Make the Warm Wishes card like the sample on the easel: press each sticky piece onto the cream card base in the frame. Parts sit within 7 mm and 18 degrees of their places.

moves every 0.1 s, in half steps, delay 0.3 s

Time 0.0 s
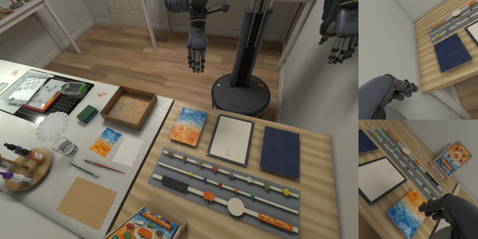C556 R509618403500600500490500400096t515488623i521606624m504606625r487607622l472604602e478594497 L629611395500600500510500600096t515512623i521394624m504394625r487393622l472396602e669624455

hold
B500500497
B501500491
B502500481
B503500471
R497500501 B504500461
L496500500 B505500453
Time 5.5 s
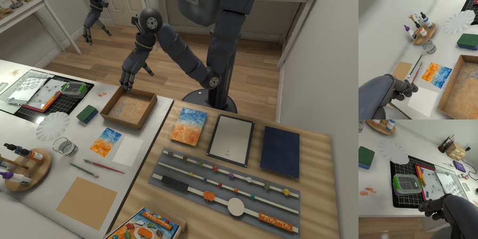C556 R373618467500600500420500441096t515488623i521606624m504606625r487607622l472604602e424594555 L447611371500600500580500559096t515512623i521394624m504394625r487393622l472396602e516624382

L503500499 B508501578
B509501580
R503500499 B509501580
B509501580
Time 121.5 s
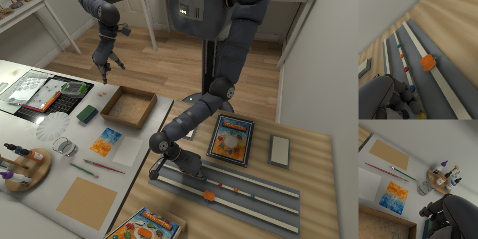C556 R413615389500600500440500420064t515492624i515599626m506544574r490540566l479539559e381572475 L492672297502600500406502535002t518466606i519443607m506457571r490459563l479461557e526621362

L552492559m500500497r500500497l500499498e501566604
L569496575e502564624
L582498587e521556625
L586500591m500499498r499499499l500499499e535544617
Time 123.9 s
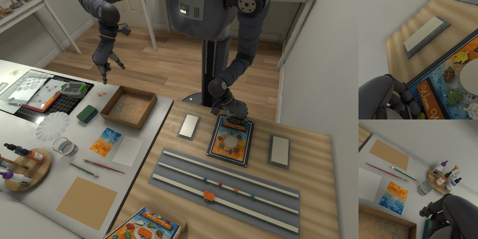C556 R413615389500600500440500420064t515492624i515599626m506544574r490540566l479539559e381572476 L547674357503600500407503535002t518466607i518443608m507456564r490458558l478459552e567641433

L483488506508500518500m500501507l500500503e502502490
L474494507509500525500m500501507r500499504l500502505e510502487
L483508504506500517500m500500506r500500504l500500503e507500494
L496516500r500500504e503500503
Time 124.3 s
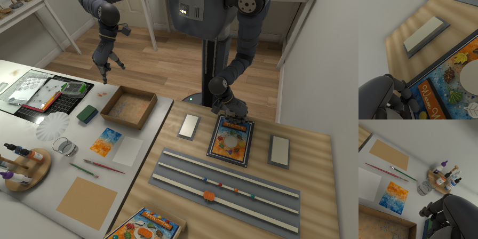C556 R413615389500600500440500420064t515492624i515599626m506544574r490540566l479539559e381572475 L545672358498600501407497535008t518470606i518437608m507456566r490459559l478459553e566641433

L499514502r500500502l501500502e501500503
L499508502502500501500r500500502
hold
hold
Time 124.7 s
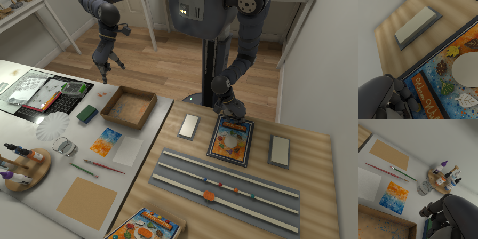C556 R413615389500600500440500420064t515492624i515599626m506544574r490540566l479539559e381572475 L542673358488599504407487535008t518470606i518437607m507457573r490459563l478460557e567641431

Li499498502r500501501l500501501
L499500502i499498503
L499486502
L497478497
L493478486m500500501e472506489
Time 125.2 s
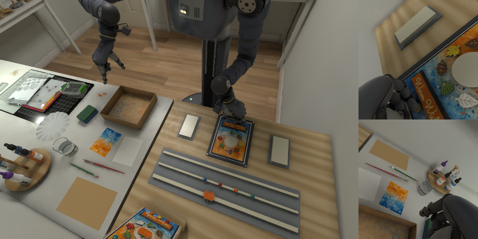C556 R413615389500600500440500420064t515492624i515599626m506544574r490540566l479539559e381572475 L542673358487599505407487535008t518470606i518437606m507457573r490459565l479461559e568641431

L481484467499500497500i500501499e446510478
L466488441498500495500e428512454
L455492419498500495500e425512429
L447498406498500495500
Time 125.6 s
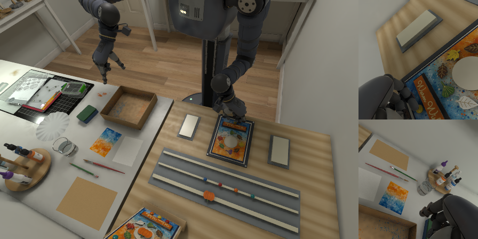C556 R413615389500600500440500420064t515492624i515599626m506544574r490540566l479539559e381572475 L542669357487599505407486535009t518470606i517435609m507457574r490460566l478461560e565642429

L445500400497500492500
L445498400497500492500e453490402
L447498401496500494500
L447500401496500494500
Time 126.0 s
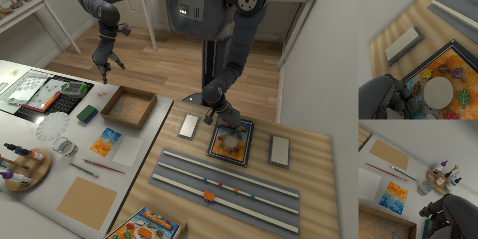C556 R413615389500600500440500420064t515492624i515599626m506544574r490540566l479539559e381572475 L532668341491600504407490535009t518470606i517436608m507457574r490460566l478461560e549645415

L444502402496500494500
L444502402496500494500
L449504406498500495500
L453510412498500495500
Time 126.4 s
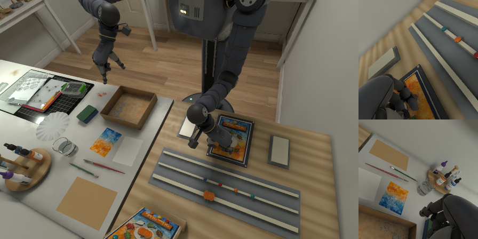C556 R413615389500600500440500420064t515492624i515599626m506544574r490540566l479539559e381572475 L522668321496600502406495535009t518470606i517436608m507457574r490460566l478461560e538641394

L463516431497502497500
L476520458496502499500
L488522482
L497518497
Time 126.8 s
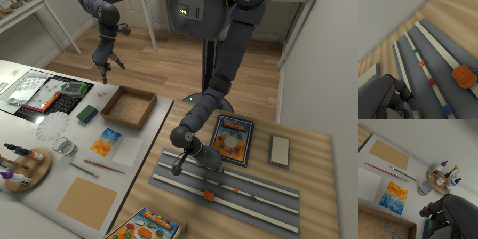C556 R413615389500600500440500420064t515492624i515599626m506544574r490540566l479539559e381572475 L509669298502600501406501535009t518470606i517436608m507457574r490460566l478461560e526630375

L500512500
hold
hold
L502502501t500496500i501504500
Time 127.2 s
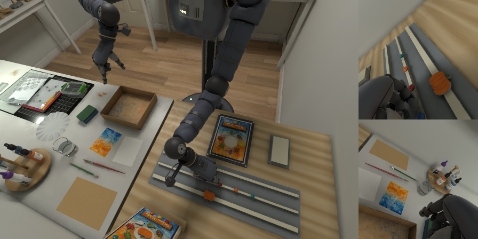C556 R413615389500600500440500420064t515492624i515599626m506544574r490540566l479539559e381572475 L506673292503600500407503536009t518470606i517436608m507457574r490460566l478461560e523626371

Lt500495500i501505500
Li501505500
Li500505500
Li500502500
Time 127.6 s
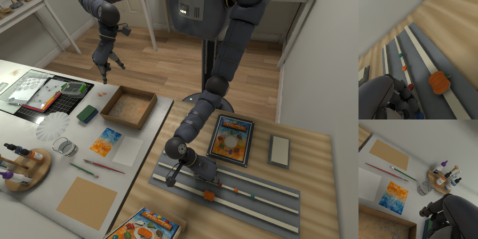C556 R413615389500600500440500420064t515492624i515599626m506544574r490540566l479539559e381572475 L506674292502600499407503536006t518469606i518438608m507457574r490460566l478461560e523626371

Lt500502499
L500502500t500499498i501503498m500500498r500499498l501499498
L500500500m500500497r500500497
L500494500t500497499i500504498m500500497r500500497l501500497
L502486501i500504499m500500497r500500497l500500497
L507480505m500500497r500500497
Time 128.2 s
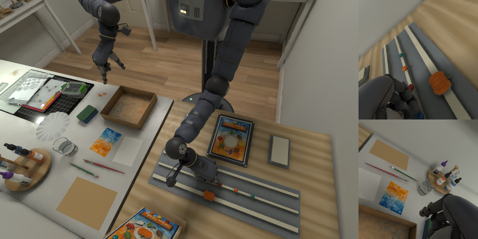C556 R413615389500600500440500420064t515492624i515599626m506544574r490540566l479539559e381572475 L506674292502600499407503536002t518466605i519442607m507457573r490460565l479461559e523626371

L518478509t500498499i501503499m500500497r500500497l500500498
L540482523t500499499m500500497r500499498l500499498e535526520
L563486536m500499498l500499499e552538532
L577492544i500502499m500499500r500499500
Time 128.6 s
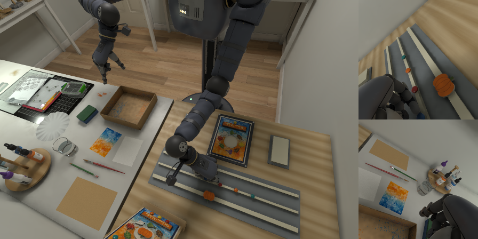C556 R413615389500600500440500420064t515492624i515599626m506544574r490540566l479539559e381572475 L507670292502600499407502536002t518466606i518442608m507457569r490460561l479460555e524627371

L584496549
L586500549t500498499i500503499
L584502549t500497499i501504499
L577508544i501504498m500500499r500499499
